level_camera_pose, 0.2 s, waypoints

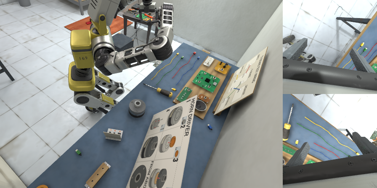R 171 553 879, 0 100 0, -25 0 97, 110. L 116 560 1198, 23 97 2, 93 -21 -30, 110. Base. Camera 1538, 8 77 64, 99 -10 0
R543638470500600500475500597110 L529640550523597502593479470110 B500500500

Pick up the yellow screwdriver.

R543638469 L529640549 B500500450
